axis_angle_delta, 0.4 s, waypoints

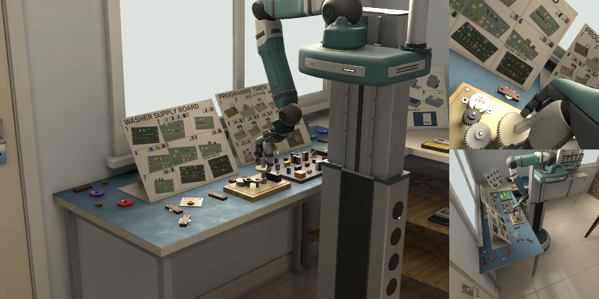R 37 -329 868, 8 -2 -100, -24 -97 0, 35, tips 15 8 124, 15 73 125, 6 45 65. Base. Camera 1612 1185 1625, -65 -70 -31, -73 68 -1

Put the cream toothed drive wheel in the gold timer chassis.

position: 0.0 0.0 -2.7; rotation: -0.48 0.77 -0.41 0.1; gripper: 2.0; thumb: 0.0 0.7 0.0; index: 0.1 -0.6 -0.1; middle: 0.0 0.0 0.0
base: 0.0 0.0 0.0
